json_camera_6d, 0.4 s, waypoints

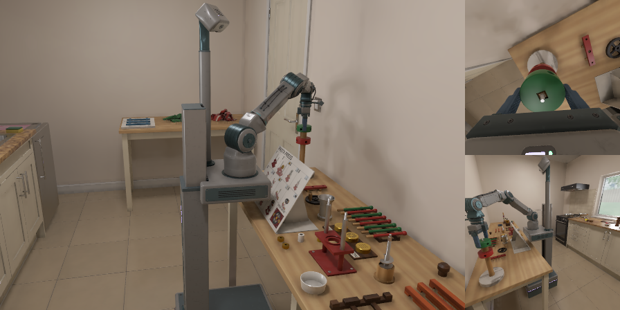R 414 -160 2176, -1 96 29, -13 28 -95, 83. Base. Camera 760, 1 -96 -29
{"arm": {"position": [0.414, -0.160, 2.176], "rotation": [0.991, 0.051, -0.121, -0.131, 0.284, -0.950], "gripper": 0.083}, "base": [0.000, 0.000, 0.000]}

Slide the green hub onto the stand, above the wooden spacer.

{"arm": {"position": [0.414, -0.160, 2.177], "rotation": [0.991, 0.052, -0.120, -0.130, 0.285, -0.950], "gripper": 0.100}, "base": [0.000, 0.000, 0.000]}
